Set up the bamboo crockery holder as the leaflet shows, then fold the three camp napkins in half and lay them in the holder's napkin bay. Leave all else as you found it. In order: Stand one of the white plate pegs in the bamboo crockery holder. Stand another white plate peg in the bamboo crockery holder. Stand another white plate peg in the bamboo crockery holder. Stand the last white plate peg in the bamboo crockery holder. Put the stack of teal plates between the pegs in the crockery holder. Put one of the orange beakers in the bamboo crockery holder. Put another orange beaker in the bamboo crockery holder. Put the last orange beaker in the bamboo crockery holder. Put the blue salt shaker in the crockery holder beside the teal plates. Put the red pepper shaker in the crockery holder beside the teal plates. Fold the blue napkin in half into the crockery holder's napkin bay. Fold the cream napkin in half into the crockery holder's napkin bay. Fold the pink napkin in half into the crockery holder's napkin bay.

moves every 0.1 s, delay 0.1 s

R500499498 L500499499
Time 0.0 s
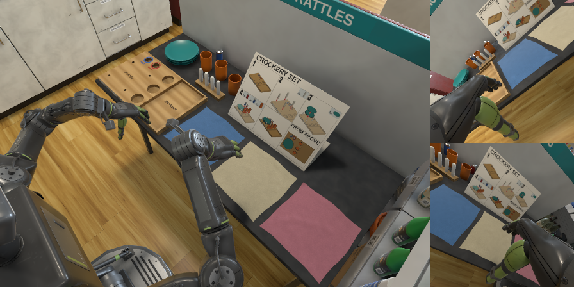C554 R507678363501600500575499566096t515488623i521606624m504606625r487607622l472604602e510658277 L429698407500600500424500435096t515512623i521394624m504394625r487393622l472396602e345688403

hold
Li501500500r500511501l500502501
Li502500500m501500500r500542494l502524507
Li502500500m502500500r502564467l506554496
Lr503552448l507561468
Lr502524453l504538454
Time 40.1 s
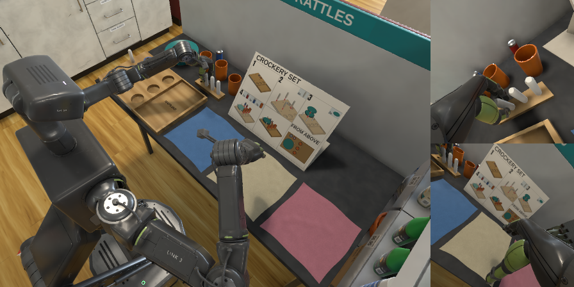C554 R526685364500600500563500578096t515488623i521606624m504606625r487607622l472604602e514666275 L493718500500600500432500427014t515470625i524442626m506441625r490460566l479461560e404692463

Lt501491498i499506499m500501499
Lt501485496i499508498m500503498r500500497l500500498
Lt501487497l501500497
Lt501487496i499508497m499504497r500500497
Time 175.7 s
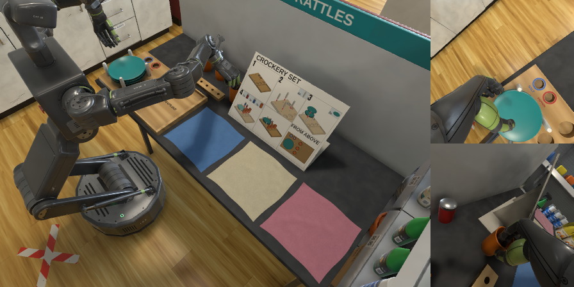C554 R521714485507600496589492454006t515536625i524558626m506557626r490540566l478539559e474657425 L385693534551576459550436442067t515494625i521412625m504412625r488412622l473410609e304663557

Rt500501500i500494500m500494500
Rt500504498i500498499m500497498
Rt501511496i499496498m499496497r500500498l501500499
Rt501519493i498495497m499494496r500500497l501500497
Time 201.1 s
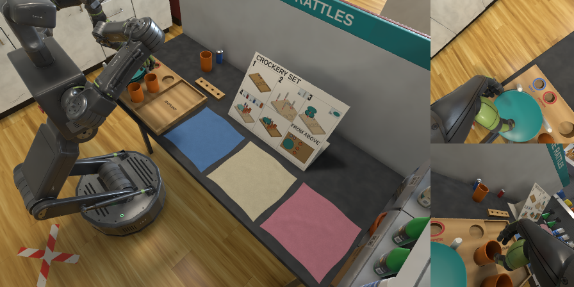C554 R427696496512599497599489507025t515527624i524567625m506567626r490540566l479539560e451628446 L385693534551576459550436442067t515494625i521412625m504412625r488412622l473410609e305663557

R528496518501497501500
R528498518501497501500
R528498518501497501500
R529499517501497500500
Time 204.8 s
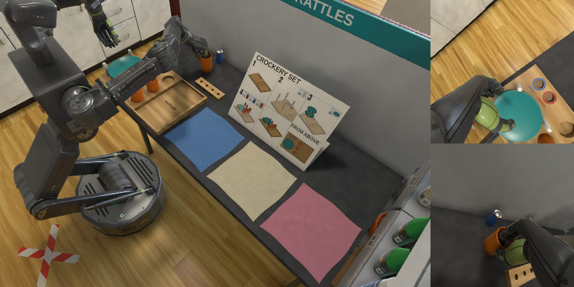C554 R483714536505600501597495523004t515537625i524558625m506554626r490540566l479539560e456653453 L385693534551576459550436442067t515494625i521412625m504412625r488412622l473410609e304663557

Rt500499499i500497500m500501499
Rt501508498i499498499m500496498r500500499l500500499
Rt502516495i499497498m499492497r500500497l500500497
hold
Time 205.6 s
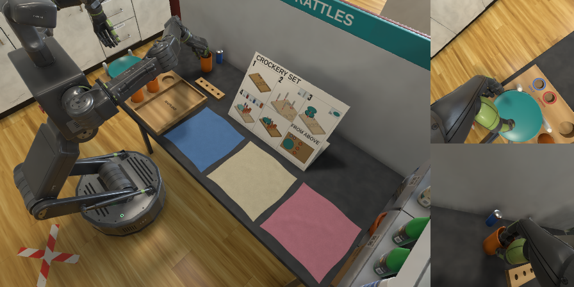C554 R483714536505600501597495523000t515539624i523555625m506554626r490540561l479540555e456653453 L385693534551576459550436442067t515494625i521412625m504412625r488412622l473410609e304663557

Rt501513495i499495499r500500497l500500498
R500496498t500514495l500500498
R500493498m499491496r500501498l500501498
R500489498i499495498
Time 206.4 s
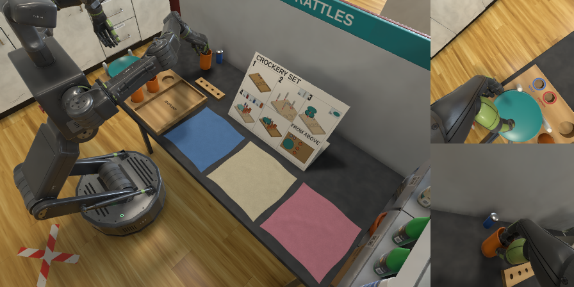C554 R483707535505600501597495523000t515539624i523556625m505554626r490541557l478541551e456649452 L385693534551576459550436442067t515494625i521412625m504412625r488412622l473410609e304663557

R491478494
R486481490500501500500
R482486488
R479491487500502500500
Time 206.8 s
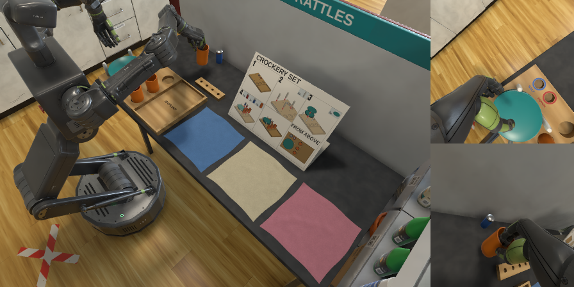C554 R477699532505600501597494522000t515539624i523556625m506554626r490543556l478542551e457643449 L385693534551576459550436442067t515494625i521412625m504412625r488412622l473410609e304663557

R478494486t500515495i499494498m499490495
R478495486500502501500
R478496486500502501500t500516494
R477497486500502500500m500489494
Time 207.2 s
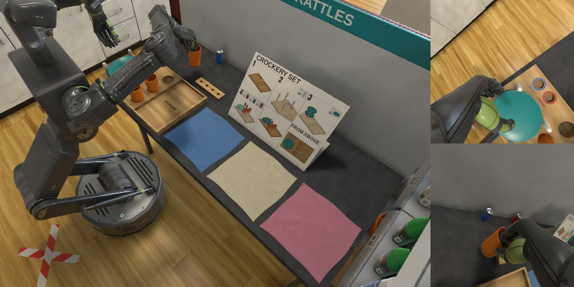C554 R468698526505600502598495519000t515540624i523556625m506554626r490543556l478542551e458640446 L385693534551576459550436442067t515494625i521412625m504412625r488412622l473410609e304663557

R477499486499502500500
R478499486
R478498486500501500500
R477498486500502500500
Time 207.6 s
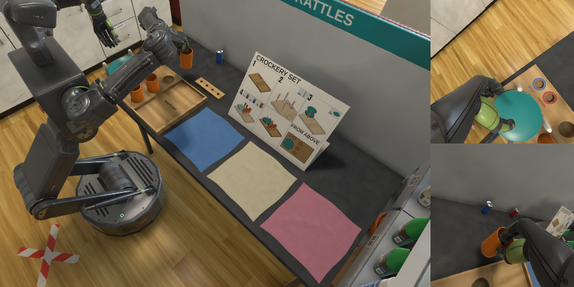C554 R458698521506600501598494517000t515540624i523555625m508553626r490543556l478542551e458637444 L385693534551576459550436442067t515494625i521412625m504412625r488412622l473410609e304663557

R477499486
R477501486500502501500
R478502486
R478503486
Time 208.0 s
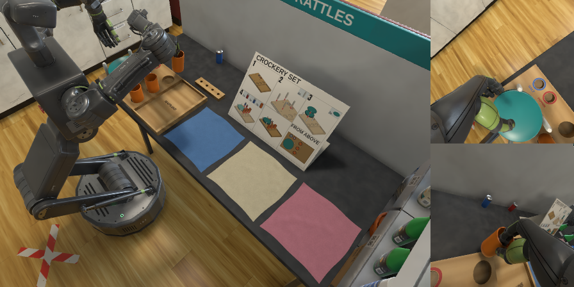C554 R450698516505600501599495514000t515540624i523555625m508553626r490543556l478542551e457636444 L385693534551576459550436442067t515494625i521412625m504412625r488412622l473410609e304663557

R479504486
R481506487499500500500
R484507489
R486507492
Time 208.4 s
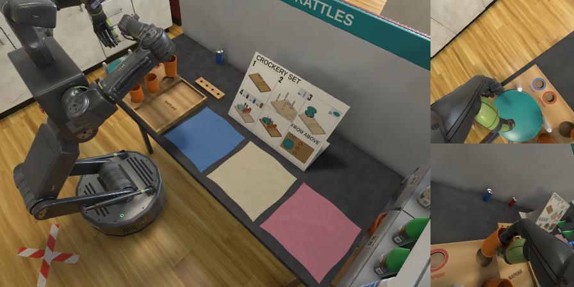C554 R441701510505600501599495514000t515540624i523555625m508553626r490543556l478542551e456635445 L385693534551576459550436442067t515494625i521412625m504412625r488412622l473410609e304663557

R489505493
R492503494t500515494i500495498m497488493e497498502
R495502495
R497501497
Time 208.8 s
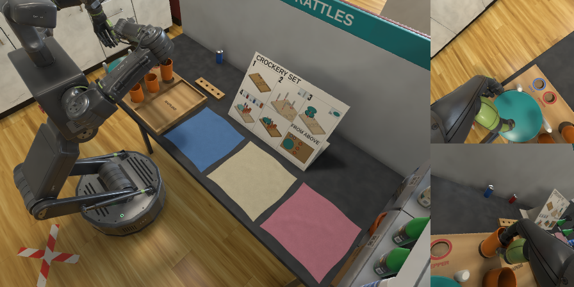C554 R437703508505600501599495514000t515540624i524555625m508553625r490543556l478542551e455635446 L385693534551576459550436442067t515494625i521412625m504412625r488412622l473410609e305663557

hold
hold
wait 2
R500499498500500499500
R500500499500500498500
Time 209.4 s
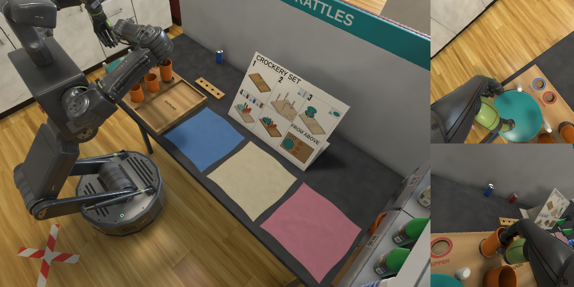C554 R437704508505600500599495514000t515539624i524555625m508553625r490543556l478542551e455635446 L385693534551576459550436442067t515494625i521412625m504412625r488412622l473410609e305663557

R500501499500500497500
R500502499499500496500
R500502499499500496500
R500501500499500497500
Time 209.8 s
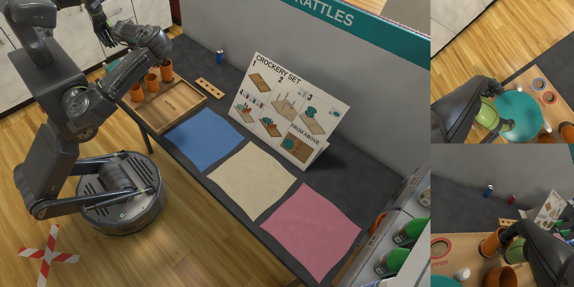C554 R437705508510600499598490514000t515539624i524555625m508553625r490543556l478542551e453635448 L385693534551576459550436442067t515494625i521412625m504412625r488412622l473410609e305663557

R499501500499500497500
R499502499499500497500
R500503499500500497500
R500503499
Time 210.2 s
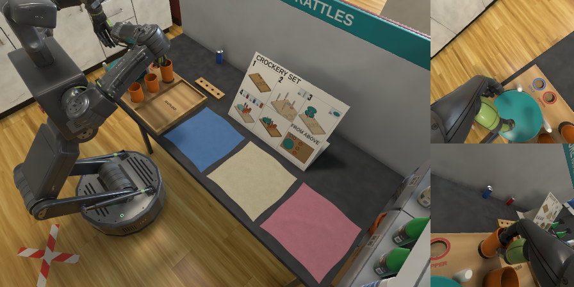C554 R437706508514599498598486515000t515539624i524555625m508553625r490543556l478542551e452635450 L385693534551576459550436442067t515494625i521412625m504412625r488412622l473410609e305663557

R500503499
R500503499
R500503498
R499503498
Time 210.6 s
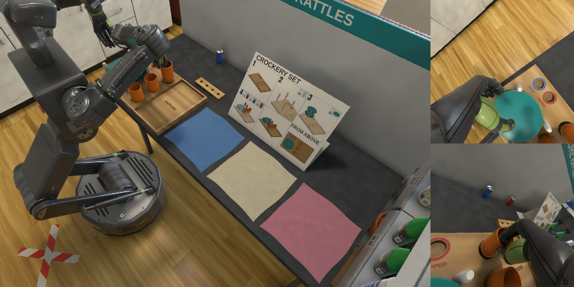C554 R437707508515599498598485515000t515539624i524555625m508553625r490543556l478542551e452636451 L385693534551576459550436442067t515494625i521412625m504412625r488412622l473410609e305663557

R499503499
R500503499
R500503499i499496498m497487492
R500503498
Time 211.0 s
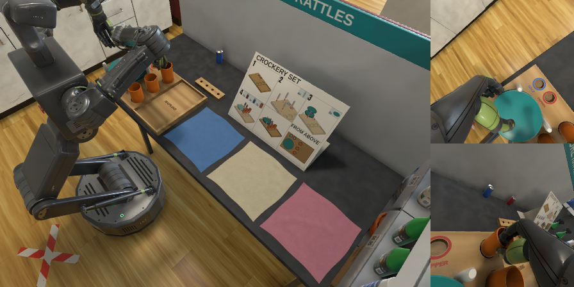C554 R437709508515599498598485515000t515539624i524555625m508553625r490543556l478542551e452637452 L385693534551576459550436442067t515494625i521412625m504412625r488412622l473410609e305663557

R500503498m499488493
R500498498i500497499m503491495
hold
Rm500490494
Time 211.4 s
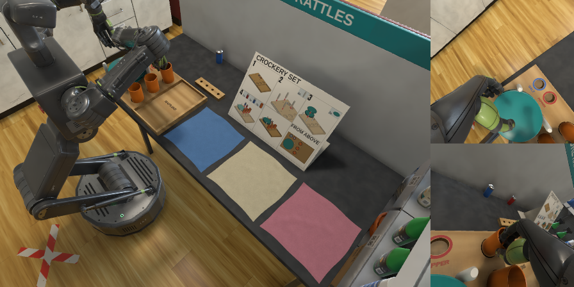C554 R437710508515599498598485515000t515539624i523555625m505553625r490543556l478542551e452637452 L385693534551576459550436442067t515494625i521412625m504412625r488412622l473410609e305663557

hold
R500499499
hold
hold
hold
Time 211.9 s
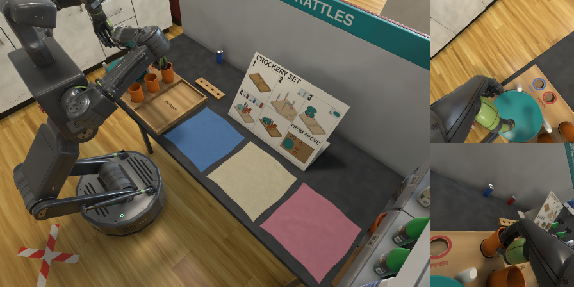C554 R437710508515599498598485515000t515539624i524556625m504553625r490543556l478542551e452637452 L385693534551576459550436442067t515494625i521412625m504412625r488412622l473410609e305663557

R499499499
R498500499t499516494m501489494
R498500499
R499501499
R500502499
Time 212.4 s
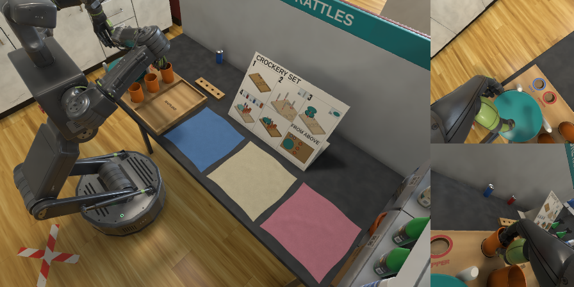C554 R437710508515599498598485515000t515539624i524556625m507553625r490543556l478542551e451638452 L385693534551576459550436442067t515494625i521412625m504412625r488412622l473410609e305663557

R500502499
R500498498
hold
hold
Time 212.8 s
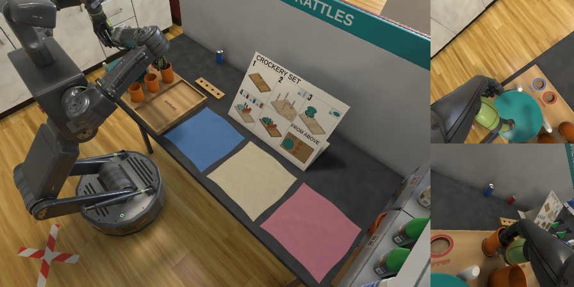C554 R436710508515599498598485515000t515539624i524556625m507553625r490543556l478542551e451638452 L385693534551576459550436442067t515494625i521412625m504412625r488412622l473410609e305663557

R500499499
Rt498516494
hold
hold
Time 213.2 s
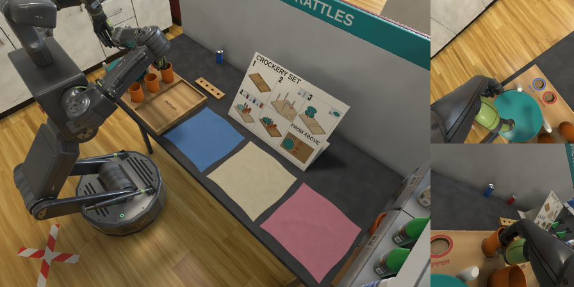C554 R436710508515599498598485515000t515539624i524556625m507553625r490543556l478542551e451638452 L385693534551576459550436442067t515494625i521412625m504412625r488412622l473410609e305663557

R500499498500500501500
R500500498
R501501499500500502500
R501501499500500502500
R500501499
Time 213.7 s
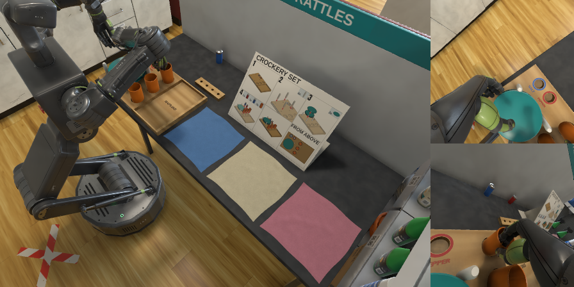C554 R437711508513599498598488515000t515539624i524556625m507553625r490543556l478542551e452638451 L385693534551576459550436442067t515494625i521412625m504412625r488412622l473410609e305663557

R500501499500500501500
R500501499
R500501499
R500502499
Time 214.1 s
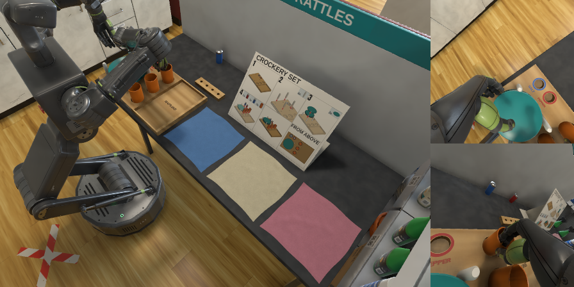C554 R437712508511599498598489515000t515539624i524556625m507553625r490543556l478542551e452639451 L385693534551576459550436442067t515494625i521412625m504412625r488412622l473410609e305663557

R500502498
R500502498
hold
R499502499
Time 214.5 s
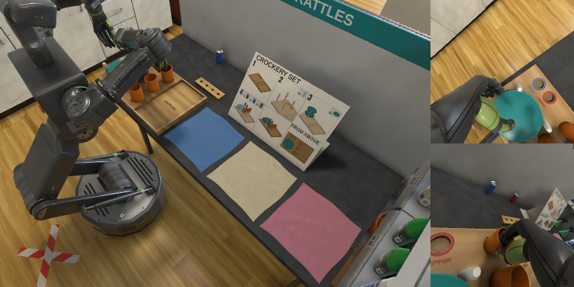C554 R437713508512599498598489515000t515539624i524556625m507553625r490543556l478542551e452639452 L385693534551576459550436442067t515494625i521412625m504412625r488412622l473410609e305663557

Rt497515494
R500499499
hold
hold
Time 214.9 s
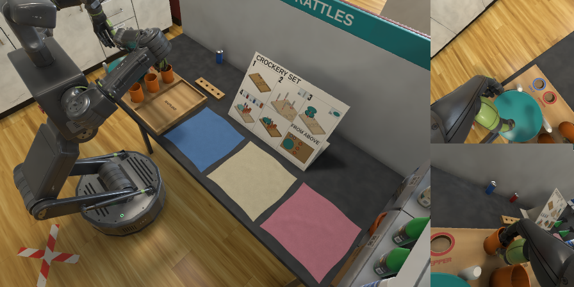C554 R437713509512599498598489515000t515539624i524555625m507553625r490543556l478542551e452640452 L385693534551576459550436442067t515494625i521412625m504412625r488412622l473410609e305663557

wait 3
Rt498512496i500497499m499491495
Rt499505499i500499500m499496499
Rt500499500i500501500m500501500
Rt500497500i500503500m500503500
Rt500495500i500505500m500505500
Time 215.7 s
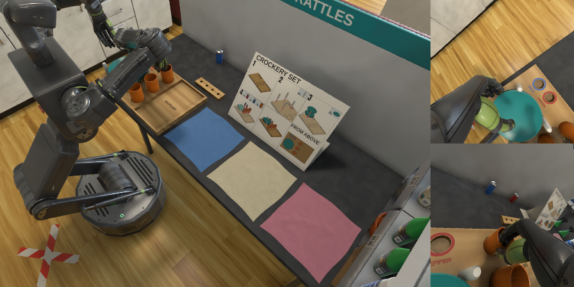C554 R437713509512599498598489515004t515537625i524557625m507555625r490543556l478542551e452639452 L385693534551576459550436442067t515494625i521412625m504412625r488412622l473410609e305663557

Rt499491499i501510500m500511499r500499504l501498502
Ri500509500m500510500l500498506
Rt500496500i500504500m500506500r500497505l500499504
Rr500499505l500499503
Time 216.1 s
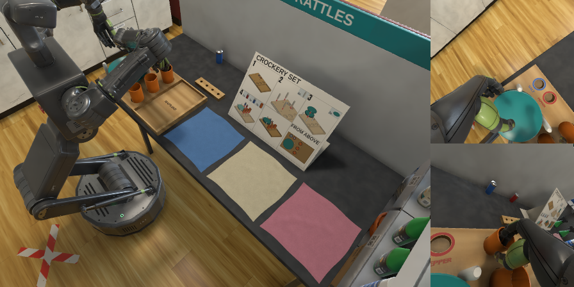C554 R437713509512599498598489515022t515529624i524566625m507565625r490541560l478540556e452640452 L385693534551576459550436442067t515494625i521412625m504412625r488412622l473410609e305663557

Rr500499505l500500502
Rr500501503
Rr500500502l500500502
hold
Rr500500501l501500502
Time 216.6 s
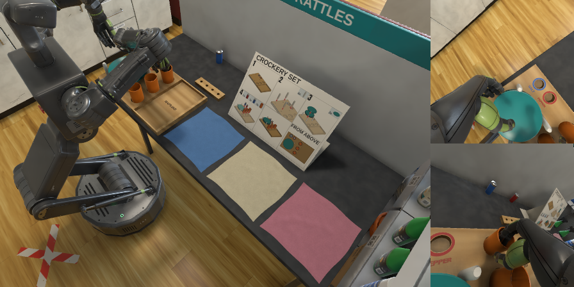C554 R437713509512599498598489515021t515529624i524565625m507565625r490540565l478539558e452640452 L385693534551576459550436442067t515494625i521412625m504412625r488412622l473410609e305663557

R500495498
R500491498
R500485498
R500481499
R500476499
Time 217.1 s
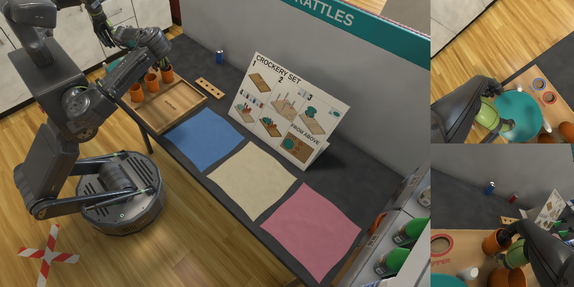C554 R437710508512599498598489514021t515529624i524565625m507565625r490540566l479539559e452638451 L385693534551576459550436442067t515494625i521412625m504412625r488412622l473410609e305663557

R501472498
R505469492
R510469485
R515475477500497501500
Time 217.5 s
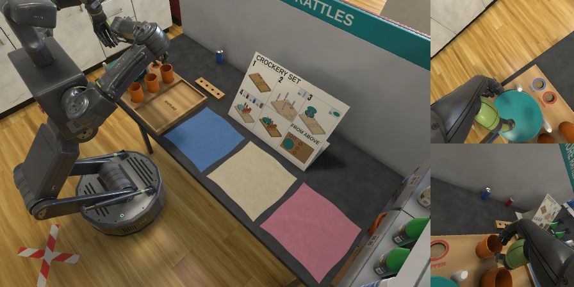C554 R438697507512599498598489515021t515529624i524565625m507565625r490540566l479539559e454630444 L385693534551576459550436442067t515494625i521412625m504412625r488412622l473410609e305663557

R519481471500495502500
R522486468500493502500
R522489467500493502500
R522491467500493502500
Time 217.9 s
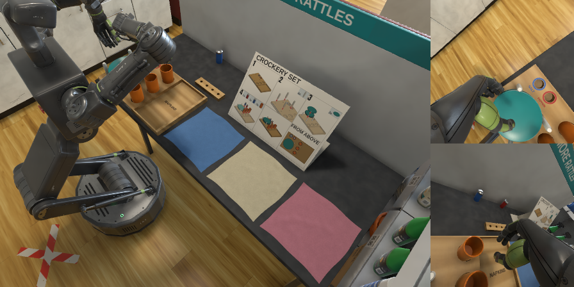C554 R447689495510600499597491523021t515529624i524565625m507565625r490540566l479539559e463627427 L385693533551576459550436442067t515494625i521412625m504412625r488412622l473410609e305663557

R522492467500494502500
R522493467500494502500
R522493467500494502500
R522494467500494502500
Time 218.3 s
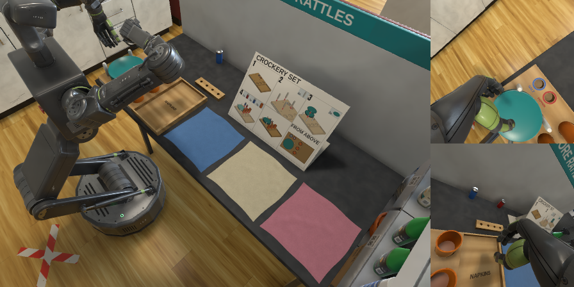C554 R456686481507600500595494532021t515529624i524565625m507565625r490540566l479539559e470629406 L385693534551576459550436442067t515494625i521412625m504412625r488412622l473410609e304663557

R522493467500494502500
R522493467500494502500e501511449
R522493467500494501500
R522493467500494501500
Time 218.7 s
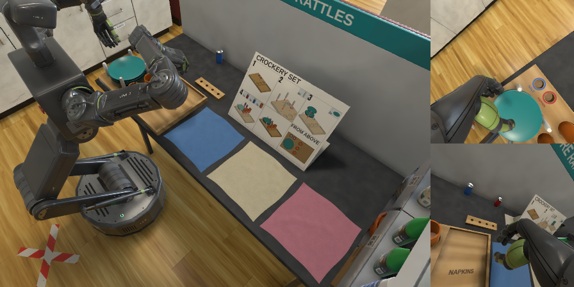C554 R466684468504600500592496540021t515529624i524565625m507565625r490540566l479539559e471635384 L385693533551576459550436442067t515494625i521412625m504412625r488412622l473410609e304663557

R522493467500495502500
R520494470500495502500
R517495474500495501500
R514495479500496501500
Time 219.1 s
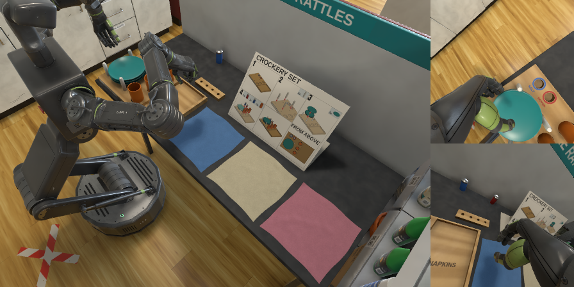C554 R475681455502600500588498547021t515529624i524565625m507565625r490540566l479539559e469644366 L385693533551576459550436442067t515494625i521412625m504412625r488412622l473410609e304663557

R512495483500497501500
R509497487
R506498490500499500500
R503498494500499500500
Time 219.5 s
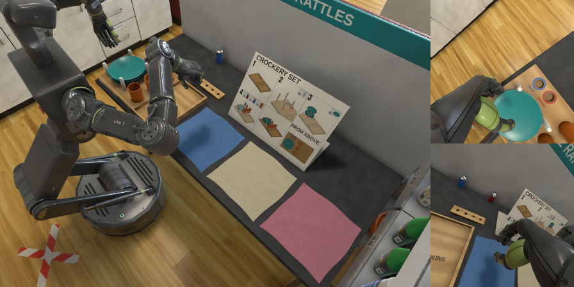C554 R480680448500600501586499551021t515529624i524565625m507565625r490540566l479539559e466648359 L385693533551576460550436442067t515494625i521412625m504412625r488412622l473410609e304663557

hold
hold
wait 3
R499499501
hold
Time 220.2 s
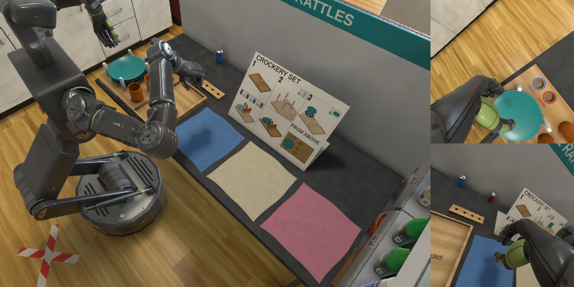C554 R481680447500600501586499552021t515529624i524565625m507565625r490540566l479539559e466648359 L385693533550576460550436442067t515494625i521412625m504412625r488412622l473410609e304663557

hold
hold
B501498500
B503490500
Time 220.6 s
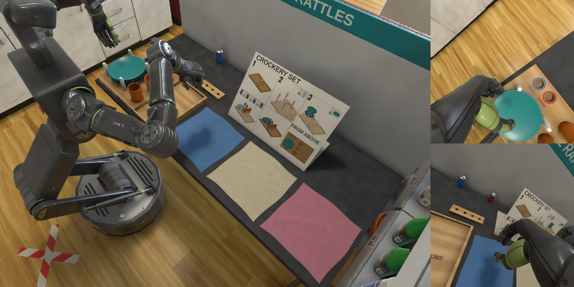C554 R481680448500600500586499552021t515529624i524565625m507565625r490540566l479539559e467648359 L385693533551576459550436442067t515494625i521412625m504412625r488412622l473410609e305663557

B506478500
B509466500
B511455500
B513447500
